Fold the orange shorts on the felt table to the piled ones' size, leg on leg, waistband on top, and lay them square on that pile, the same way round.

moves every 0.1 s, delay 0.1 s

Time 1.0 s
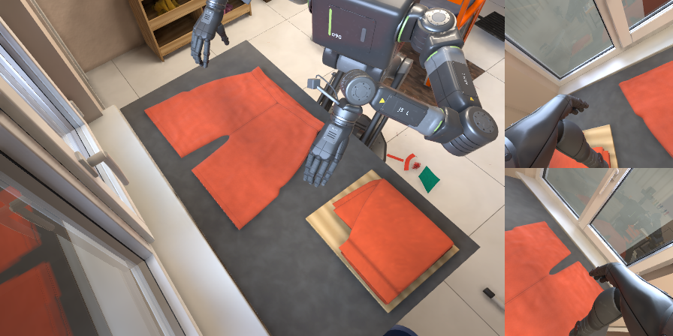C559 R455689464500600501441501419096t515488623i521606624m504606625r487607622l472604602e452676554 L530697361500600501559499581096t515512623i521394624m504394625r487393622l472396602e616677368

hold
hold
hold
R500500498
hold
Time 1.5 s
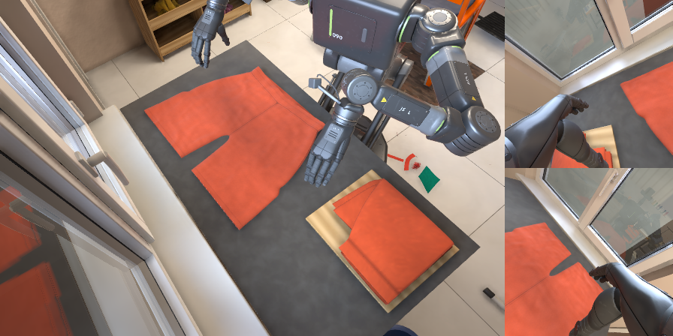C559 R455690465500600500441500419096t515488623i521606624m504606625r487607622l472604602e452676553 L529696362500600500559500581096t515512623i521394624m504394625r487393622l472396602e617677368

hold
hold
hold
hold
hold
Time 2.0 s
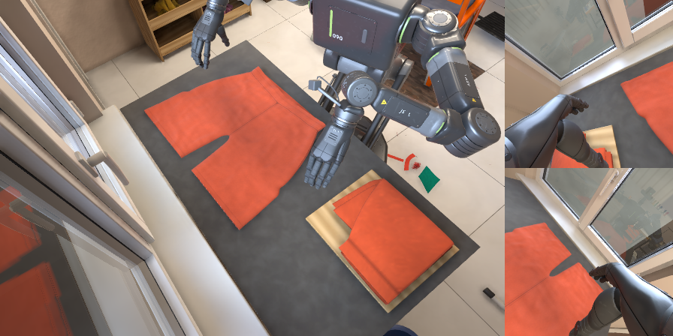C559 R455689465500600500441500419096t515488623i521606624m504606625r487607622l472604602e452676553 L529696362500600500559500581096t515512623i521394624m504394625r487393622l472396602e617677367

L501500503500502500500t500498501i500502501m500503500r500503500l500502501
L501502508500505500500t500492501i500508501m500508500r500508500l500506503
L502504513500509500500t500489501i500511501m500512500r500512500l500508504
L502505516500511500500t500488500i500513500m500512500r500512500
L502506520500514501500t500488500i500511500m500512500r500512500l500504502
L501507521500515501500t500487500i500512500m500512500r500512500l501507503
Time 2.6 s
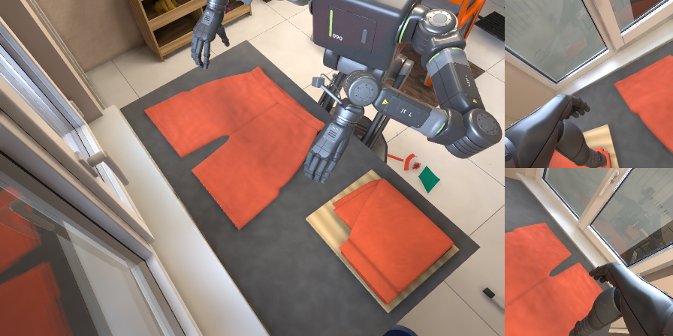C559 R455689465500600500441500419096t515488623i521606624m504606625r487607622l472604602e452676553 L530698366500600500568500573077t515499624i521408625m504407625r488407622l472404606e619679368

L502508522500516500500t500488500i500511500m500512500r500512500l501512503
L502507522500516500500t500488500i500505500m500502500r500506500
L502507523500516500500t500499500m500501500r500501500l500503500
L501508523500516500500t500497500i500503500m500502500r500502500l499503500
L502508522500516500500t501482497i500512499m500508499r500502500
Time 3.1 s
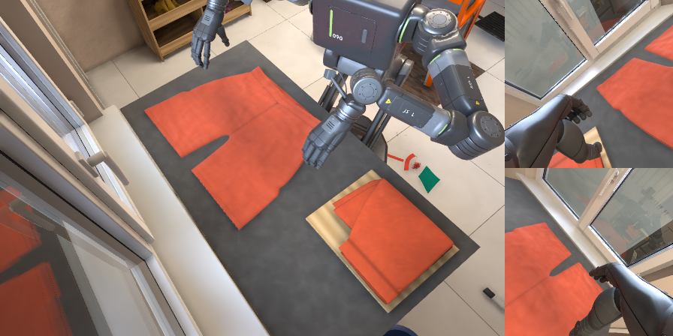C559 R455690465500600500441501419096t515488623i521606624m504606625r487607622l472604602e452676553 L530702377500600500585500552053t515486624i521419625m504417625r488418622l473414609e622682368

L502509522501516500500t500499500i500502500m500502500l500502500
L502508522501515501500t500504500i500498500m500501500l500501500
L502509523500516501500
L502509522500516500500l500501500
L502510522500516500500
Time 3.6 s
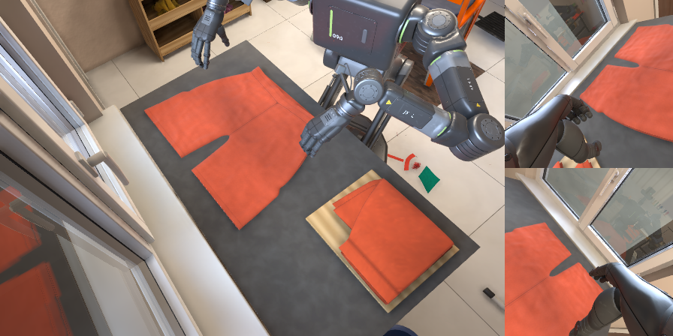C559 R455689465500600500441500419096t515488623i521606624m504606625r487607622l472604602e452676553 L531707388500600500596501528049t515485624i521421625m504421625r488420622l472417609e625686369

L502511522500516500500
L503511522500516500500
L503511522500515500500e502504501
L503511522501515500500
L503512522500516500500
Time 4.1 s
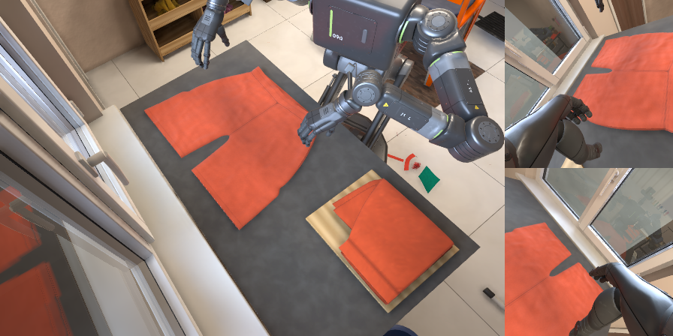C559 R455689465500600500441500419096t515488623i521606624m504606625r487607622l472604602e452676553 L532712399500600500600500501050t515486624i521421625m504421625r488420622l472418609e625688370

L503513522500516500500
L503513522500516500500
L503514521501516500500
L503514521501516500500
L503515521500515501500
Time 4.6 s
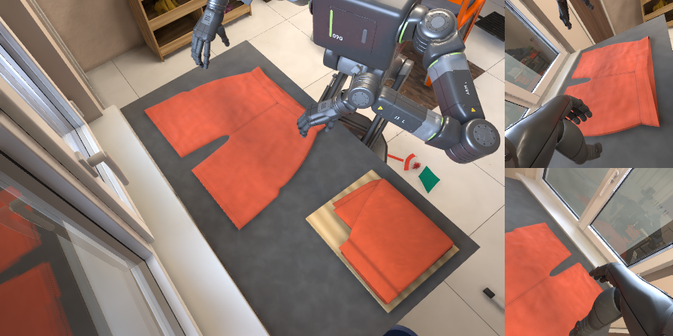C559 R455689465500600500441500419096t515488623i521606624m504606625r487607622l472604602e452676553 L533719409500600500597500474050t515486624i521421625m504421625r488420622l472418609e624693371

L504514521500515501500
L504515522500516500500
L504515521500516500500
L503516521500516500500
L504516521500516500500
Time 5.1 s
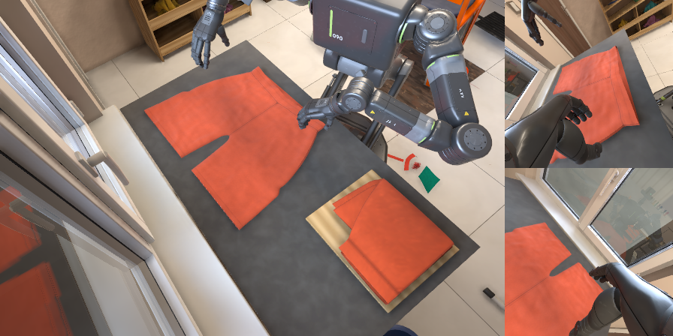C559 R455689465500600500441500419096t515488623i521606624m504606625r487607622l472604602e452676553 L535727419500600500587500450050t515486624i521421625m504421625r488420622l472418609e622698372

L504516521500516500500
L504515520500515500500
L503513517500513500500
L502510514500510500500
L502507510500507500500
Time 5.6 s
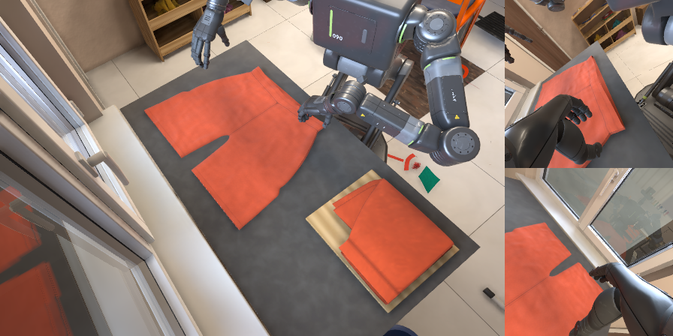C559 R455689465500600500441500419096t515488623i521606624m504606625r487607622l472604602e452676553 L536734429500600500571500430050t515486624i521421625m504421625r488420622l472418609e618702374

L502504506
hold
hold
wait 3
L502498499
hold
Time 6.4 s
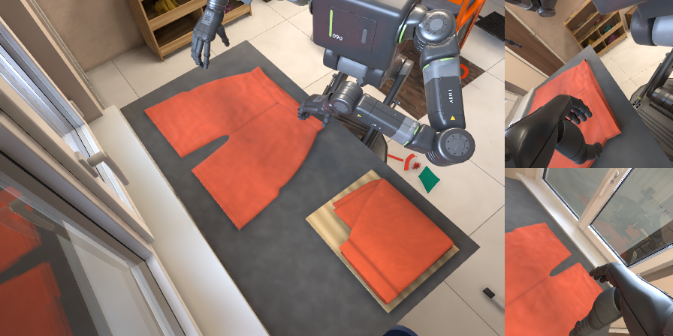C559 R455690465500600500441500419096t515488623i521606624m504606625r487607622l472604602e452676553 L536736431500600500568500427050t515486624i521421625m504421625r488420622l472418609e617703374

hold
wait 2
R502499499499500499500
R504500496498500497500
R507500491497499494500e498504497
R511501486495499490500e498505494
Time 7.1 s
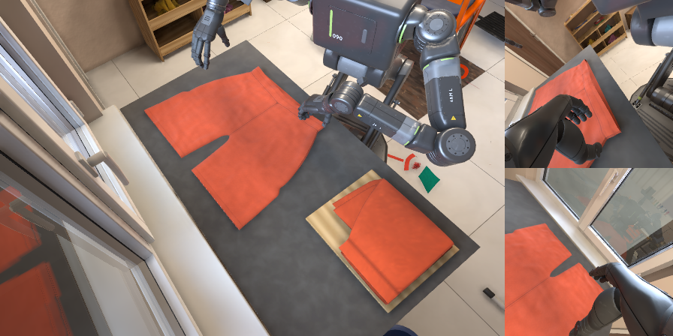C559 R456690464503600499441501419096t515488623i521606624m504606625r487607622l472604602e452676553 L536736431500600500568500427050t515486624i521421625m504421625r488420622l472418609e617703374

R515501481493499486500e497508493
R519501477491499482500e498508493
R522500472489499478500e497511491
R524496468488500473500e497510490
R526493466487501469500e497512488
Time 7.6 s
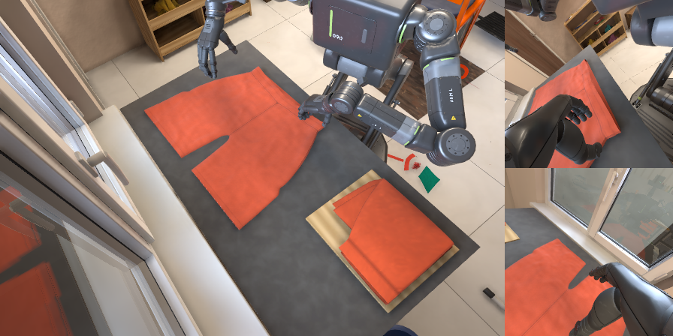C559 R464690452531594484443505418096t515488623i521606624m504606625r487607622l472604602e450681548 L536736431500600500568500427050t515486624i521421625m504421625r488420622l472418609e617703374

R526487464486503465500e498513487
R526482461486504461500e497514485
R522477460487505457500e497515483
R517473458488507453500e497516481
R509469457489509449500e498517480
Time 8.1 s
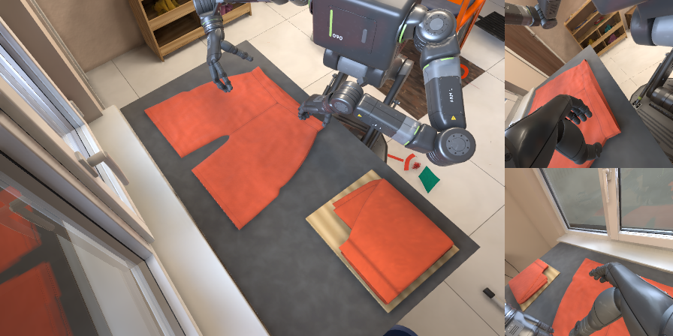C559 R477681433577552464447521418096t515488623i521606624m504606625r487607622l472604602e449688540 L536736431500600500568500427050t515486624i521421625m504421625r488420622l472418609e617703374

R500467456490510445500e499517478
R488468455492512442500e500518477
R476474454494513441500e501517475
R464483453497515439500e501517474
R453495453499516438500e502517473
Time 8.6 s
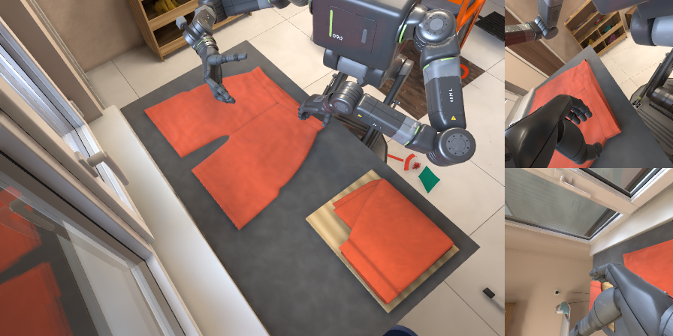C559 R471664410576465446467551421096t515488623i521606624m504606625r487607622l472604602e448697528 L536736431500600500568500427050t515486624i521421625m504421625r488420622l472418609e617702374

R445510454501518437500e503517471
R441525454503519435500
R443538454504519433500
R455543451503517429500
R478536447500512427500
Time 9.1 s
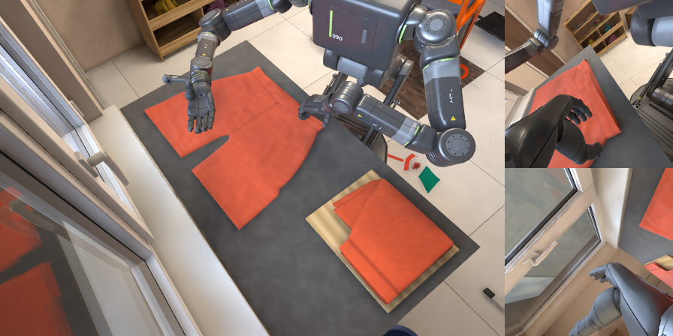C559 R440672387490425434511565424096t515488623i521606624m504606625r487607622l472604602e451705511 L536736431500600500568500427050t515486624i521421625m504421625r488420622l472418609e617703374

R506523444497505428500
R530512442496500430500
R548508445498497435500e525499435
R558510447501497437500e528493437
R556519453507499441500
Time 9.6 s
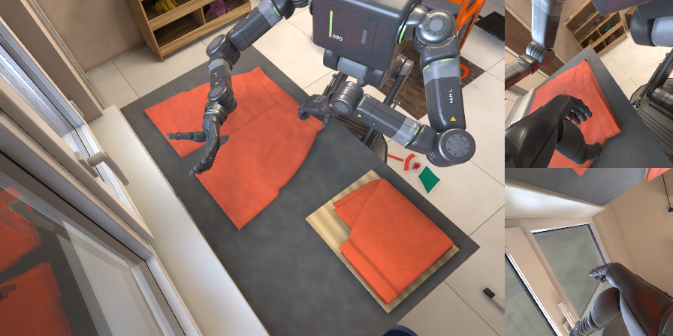C559 R445685360423480439559515421096t515488623i521606624m504606625r487607622l472604602e461708480 L537736430500600500568500427050t515486624i521421625m504421625r488420622l472418609e617703374

R542530463514502449500
R523540476519504458500
R507545488522505466500
R501545496522505471500
R502541501521505474500
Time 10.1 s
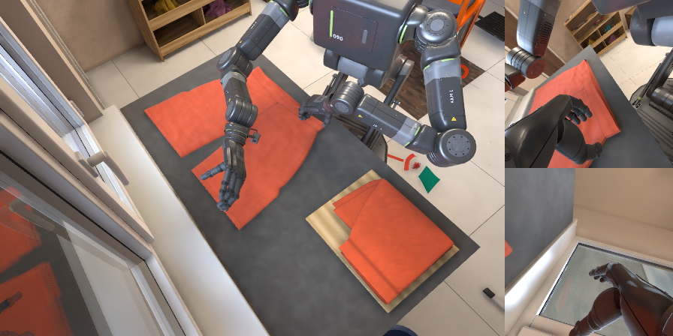C559 R459706346431552450554491416096t515488623i521606624m504606625r487607622l472604602e470701463 L537736430500600500568500427050t515486624i521421625m504421625r488420622l472418609e617703374

R507536504520504475500
R511530507518502477500e508487486
R513523508516501479500e506487488
R514519509514501481500e506488489
R515514508512500483500e507491490
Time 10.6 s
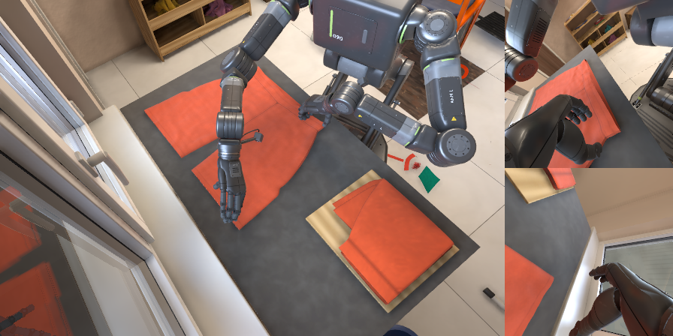C559 R464723349458587475547497412096t515488623i521606624m504606625r487607622l472604602e474696457 L537736430500600500568500427050t515486624i521421625m504421625r488420622l472418609e617703374

R514510507511500485500e506491491
R513507507509500488500e506493492
R510504506507500490500e505495494
R509501505504500493500e504496496
R506501504503500495500e503497497
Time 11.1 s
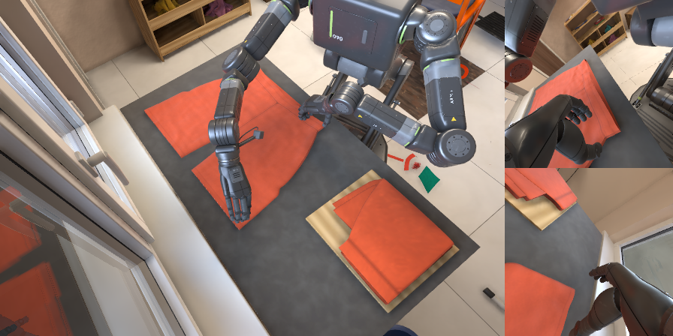C559 R471728352478597489546500411096t515488623i521606624m504606625r487607622l472604602e476693454 L537736430500600500568500427050t515486624i521421625m504421625r488420622l472418609e617703374

hold
hold
R500499501
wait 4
R500498502
hold
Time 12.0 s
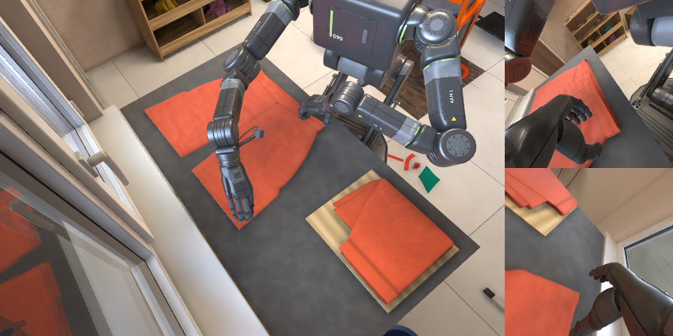C559 R473729353481598490546500411096t515488623i521606624m504606625r487607622l472604602e476693453 L537736430500600500568500427050t515486624i521421625m504421625r488420622l472418609e617703374

R500498502
hold
hold
R501500501500499499500t500505501i500495501m500495500r500495500l500497502 L500500502500501500500
R501502501t500510501i500490501m500489500r500489500l500492504 L500502502
R501505500t500511501i500488501m500488500r500488500l500491504 L500504503
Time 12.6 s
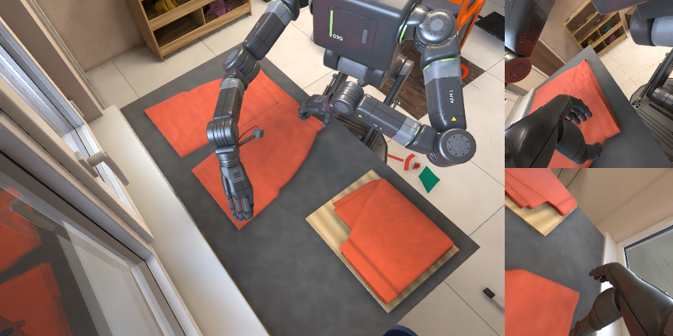C559 R473729353482598490547500412096t515491624i521602625m504604625r488604622l472603603e476693453 L537736431500600500568500426050t515486624i521421625m504421625r488420622l472418609e617703374

R500508500499499500500t500513500i500488500m500488500r500488500l501492504 L501505503
R500510500499498500500t500512500i500489500m500488500r500488500l501494503 L501505504500501500500
R500511500499497500500t500512500i500489500m500488500r500488500l500491503 L500506504
R501511499499498500500t500503500i500499500m500499500r500494500l500492502 L500506504500501500500
R501511499499498500500t500514500i500494500m500498500r500495500l500492500 L500507503500501500500
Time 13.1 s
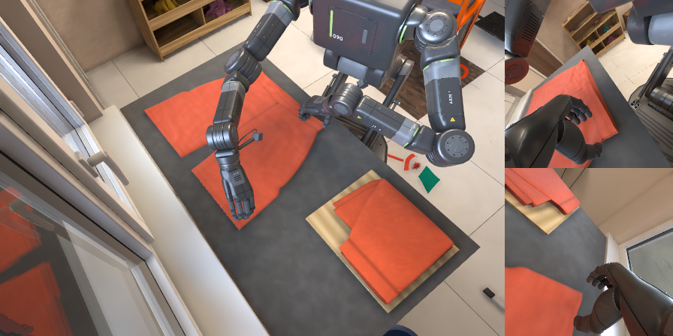C559 R473734352482598489550499413060t515509624i521584626m504584625r488584622l473588610e477695453 L537739432500600500567500426050t515486624i521421625m504421625r488420622l472418609e617705375

R501511499498498500500t500501500i500498500m500498500r500498500l500502499 L500507503
R501511499499498499500t500503500i500496500m500495500r500497500l500502498 L500507504500501500500
R501511499499498499500t500499500i500498500m500495500l500499499 L500506504500501500500
R501511499499498500500t501513498i500493499m500498499 L501506504500501500500
R500511500499498500500t502529494i500485498m500494499 L501507504500501500500
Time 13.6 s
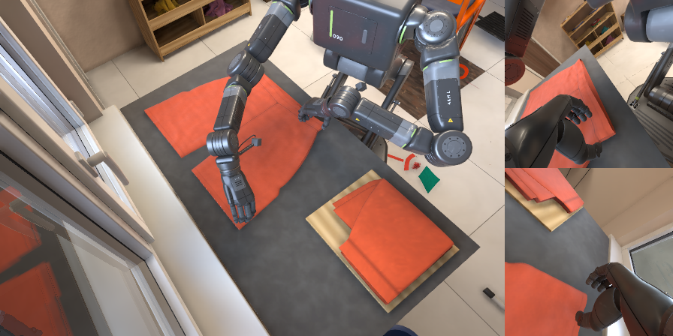C559 R473740351484598487552497415051t515514624i521580626m504581625r488581622l473584609e479697452 L537743433500600500566500425050t515486624i521421625m504421625r488420622l472418609e617706376

R500511500499497500500t500498500i500501500m500499500 L501507504500501500500
R501510499i500505501 L500507504500501500500
R501511499499498500500i500508501 L500506504500501500500
R501510499499498499500 L500506504500501500500
R500509500498498499500 L500505504
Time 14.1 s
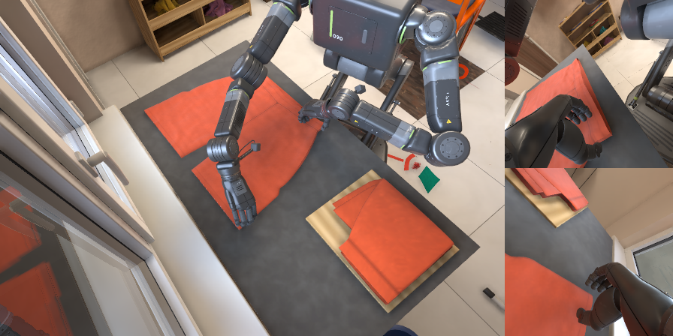C559 R473746350484598485556496417048t515515624i521579626m504579625r488580622l473582609e482698451 L537746435500600500564500423050t515486624i521421625m504421625r488420622l472418609e617708377

R501507500 L500504503500501500500
R501505501499499500500 L500503503
hold
hold
R500499501
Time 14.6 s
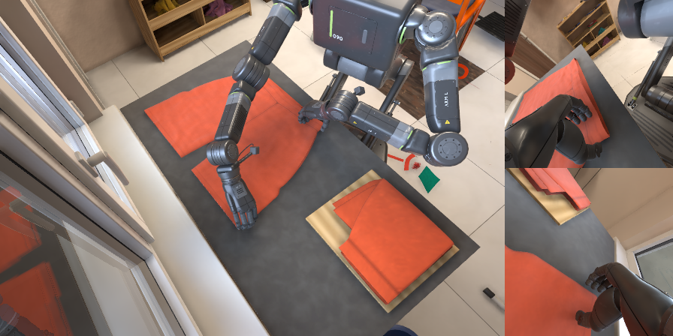C559 R474749349485597483557494418050t515514624i521579626m504579625r488580622l473582609e483698451 L537748435500600501564500423050t515486624i521421625m504421625r488420622l472418609e617709378

hold
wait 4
L499499501
L499499502
hold
hold
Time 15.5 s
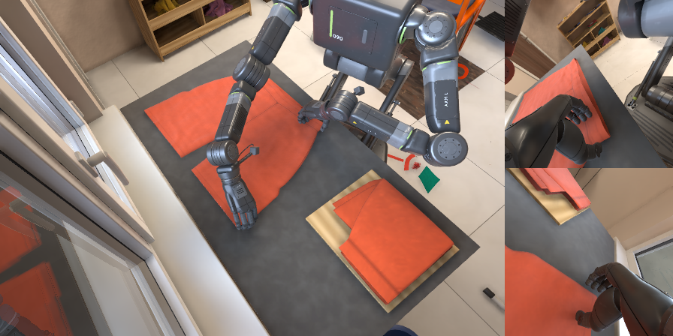C559 R473749349485597483557494418050t515514624i521579626m504579625r488580622l473582609e483698450 L537748436500600501564500423050t515486624i521421625m504421625r488420622l472418609e617709378

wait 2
R500500501 L500500501
R500501501 L500502501
R500502501 L500503501
R500502501 L500503500
R500502501 L500502500
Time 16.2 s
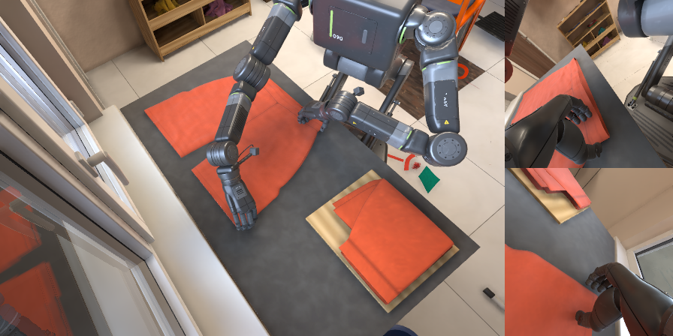C559 R473750349485597483557494418050t515514624i521579626m504579625r488580622l473582609e484698450 L537749436500600501564500423050t515486624i521421625m504421625r488420622l472418609e617710378

R500502501 L500502501
Rt499500500 L500503501
L500503501
R499503501t499501500 L501503500
hold
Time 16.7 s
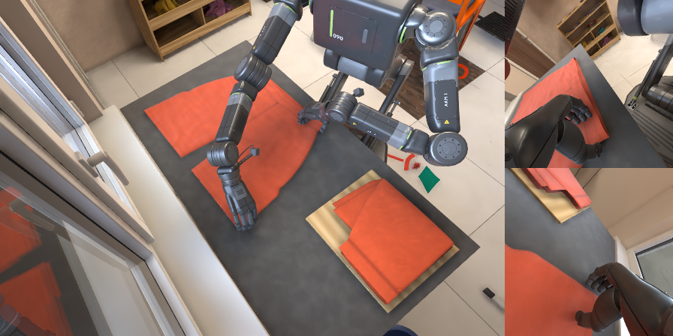C559 R473750349485597483557495418050t515514624i521579626m504579625r488580622l473582609e484697449 L537750436500600501563501423049t515486624i521421625m504421625r488420622l472418609e617710378

R499502501 Lm500499500
L500502501m500499501
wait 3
Rt499505500i500495500m500495500r500495500l500495500 Lt500495500i500505500m500504500r500505500l500505500
R500502502
Ri500495500m500495500r500495500l500495500 Lm500505500r500505500
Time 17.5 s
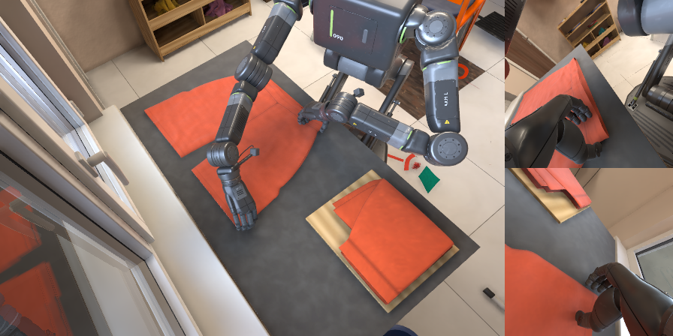C559 R473750349485597483557495418046t516515624i521576626m504576625r488577622l473578609e484697449 L537750436499600501563501423045t515483624i521423625m504423625r488424622l472422609e617710378

Rt499505500i500494500m500495500r500495500l500495500 Lt500496500i500505500r500505500l500505500
Ri500494500m500495500r500495500l500495500 Lt500496500i500505500m500505500r500505500
Rt500505500i500494500m500495500r500495500l500495500 Lr500505500l500505500
Ri500494500m500495500r500495500l500495500 Lt500496500i500506500m500505500r500505500l500505500
Rt500506500i500494500m500495500r500495500l500495500 L502503499t500496500m500505500r500505500l500505500
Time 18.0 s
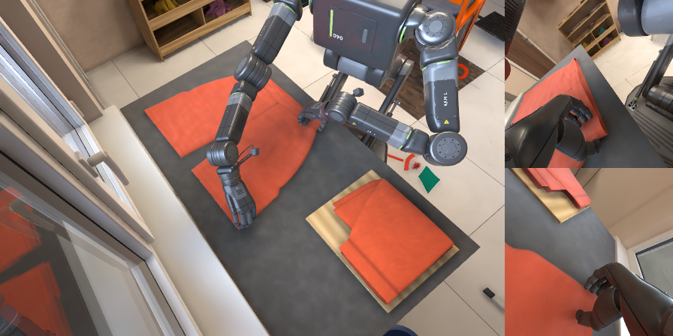C559 R473750349485597483557495418037t515516625i521567626m504569625r488570622l473571609e484697449 L537750436499600501563501423039t515479624i521425626m504425625r488431622l472428609e617710378

Ri500494500m500495500r500495500l500495500 Lt500496500i500506500m500505500r500505500l500505500
Rt500507500i500494500m500495500r500495500l500495500 L502503499t500496500i500507500m500506500r500505500l500505500
Rt500502500i500494500m500495500r500495500l500495500 Lt500495500i500504500m500501500r500505500l500506500
Ri500494500m500495500r500495500l500495500 L502502499t500495500i500502499r500505500l500506500
R501502500i500494500m500495500r500495500l500495500 Lt500495500r500505500l500506500
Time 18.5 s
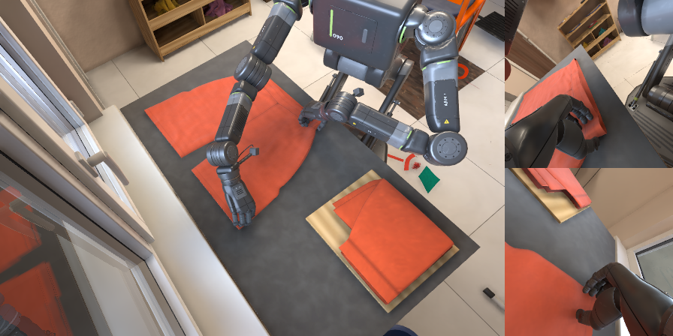C559 R473750349485597483557495418028t515516625i521558626m504561625r488562622l473563609e484697449 L537750436499600501563501423033t515475625i521426626m504426626r488439622l472437609e617710378

Ri500493500m500495500r500495500l500495500 Lt500494500r500505500l501506500
Ri500493499m500495500r500495500l500495500 Lt500494500i500501500r500505500l501506500
R500501501i500493499m500495500r500494500l500495500 L501503500t501494500r500505500l500506500
Ri500494499m500495500r500494500l500495500 Lt501494500r500506500l500506500
R500502501m500495500r500494500l500495500 L501502500t501493500m500501500r500506500l500506500
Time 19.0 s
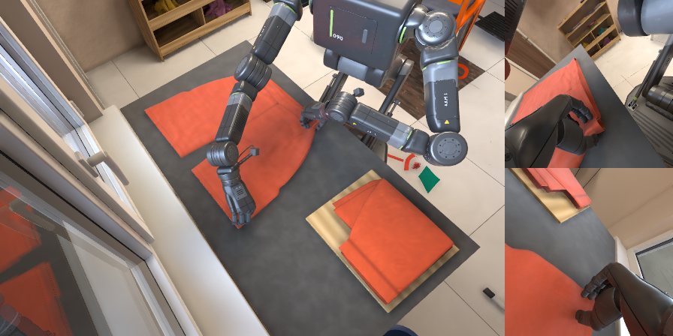C559 R473750349485597483557495418021t516515625i521549625m504553625r488554622l472556609e484697449 L537750436499600501563501423028t515469625i521426626m504425626r488446622l472446610e617710378

Rm500495500r500494500l500495500 Lt500493499r500506499l500505500
Rm500495500r500495500l500495500 Lt500492499r500505499
Rt501525496i499493497m500496498 Lt501492499
Rt503542487i498485492m501493495
Rt505553478i497479488m501489493 L501503500t501492500
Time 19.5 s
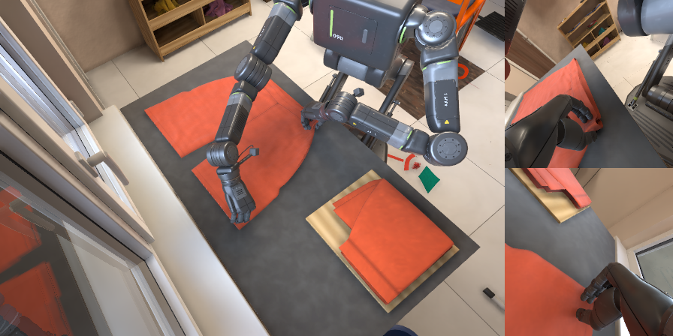C559 R473750349485597483557495418000t516532623i520541622m504546623r488547622l472549609e484697449 L537750436499600501563501423022t514463625i521426626m504425626r487451622l472451610e617710378

R501501501m501490495 Lt501492499
R501500501 L501502500t501492499
Rt507534481m501492496 Lt501489496i500506499m500503499r500489501l499492501
R501501501t507535481 Lt503474488i500515497m500508498r500480500l500479500
R500502501 Lt506461476i499523493m500513496r500482500
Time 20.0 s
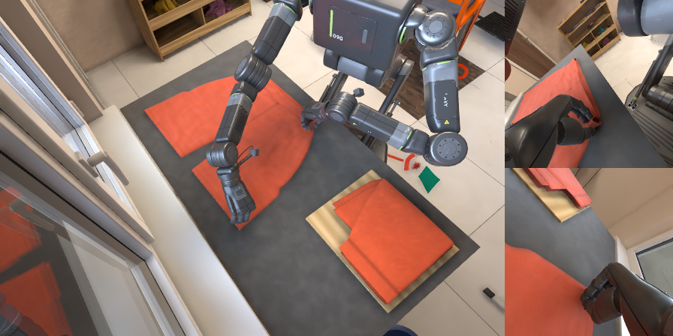C559 R473751349485597483557494418000t513538622i521542623m504542623r488547622l472549609e484698449 L537750436499600501563501423008t515451623i521429625m504426625r487444622l471443610e617710378

Lt506464475i499523492m500513496
R500502501 Lt506472479
Rt508535480 L501502501i500521493
L501503501t506474481
hold
L502502501
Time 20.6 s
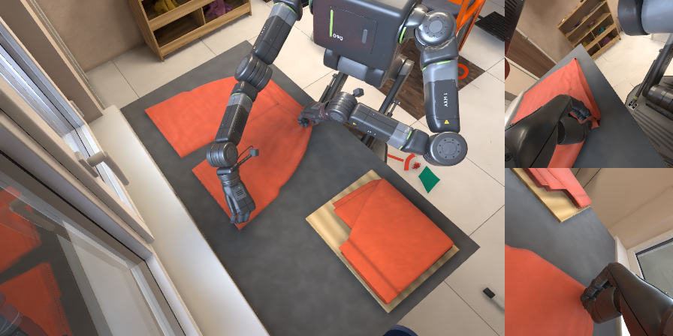C559 R473751349485597483557494418000t513539622i521542623m504543623r488547622l472549609e485697449 L537750436499600501564501423000t515443619i521431625m504427625r488436621l472430610e617710378

hold
hold
hold
L502503501
hold
hold
L502502501
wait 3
L502503501
hold
hold
L502502501
hold
hold
R500497501t507530484i498486492m501496497r499503500l499503501
R501495501t504510496i500506501m500512502r499515502l497514502
R501495501501501501500t502483503i501529504m498532504r498530501l498527502
R501496501502502501500t501472503i501534501m499536502r499530500l500528500e498494499
R501495501502502502500i500529500m500526500r501520498e498492498
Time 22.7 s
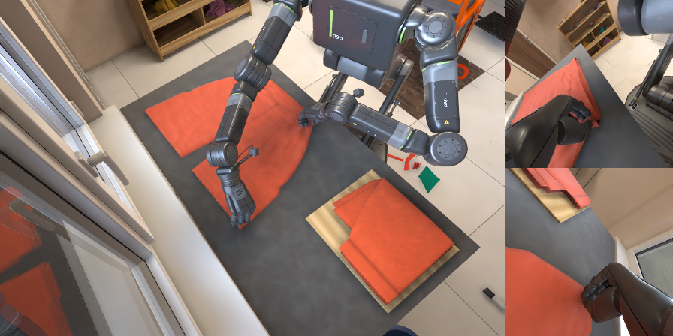C559 R473750349485598484557495418010t515535622i521558626m503563626r486567624l469568612e484697449 L537750436499600501564501423000t515443619i521431625m504427625r488436621l472430610e617710378

R501496501502502502500i499520499m501512499r502510498l502509498e499493498
R502497501502502501500i499507499l502506498e501495498
R502497501502502501500i500502500e501495497
R502497501502502501500i500499500e501494497
R502497501502502502500e501494497
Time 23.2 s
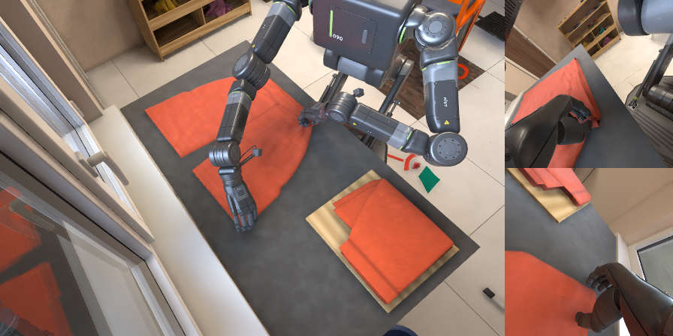C559 R473749349482598488554500416055t515512624i521583625m504581626r488582621l472584609e483694448 L537750436499600501564501423000t515443619i521431625m504427625r488436621l472430610e617710378

R501497501502503501500
R501497501502502501500
R501497501502502501500
R502497501502502502500
R502499502e500495498
